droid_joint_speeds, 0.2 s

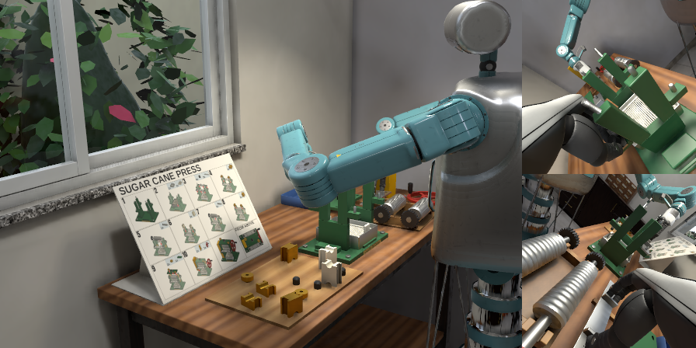R joints 83 57 -99 79 126 -59 -85, 480 -294 68, 0 0 -100, 0 100 0, 63, tips 15 7 124, 21 85 125, 4 85 125. L joints 68 33 -62 93 87 -71 -40, 489 79 150, 5 0 -100, -1 100 0, 12, tips 15 -33 124, 22 -59 125, 4 -61 125. Torso joints 317. Base. Camera -343 1433 647, 58 -77 -26, -80 -60 -2

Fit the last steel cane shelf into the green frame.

[0.33, 0.40, 0.02, 0.96, -0.29, 0.04, 0.73, 0.50, 0.000, 0.000, 0.000, 0.000, 0.000, 0.000, 0.000, 0.000, 0.000, 0.08, 0.00, 0.04, 0.01, 0.05, -0.08, 0.05, 0.90, 0.000, 0.000, 0.002, 0.001, 0.001, -0.004, 0.000, 0.000, 0.000, 0.000, 0.000, 0.000, 0.00]
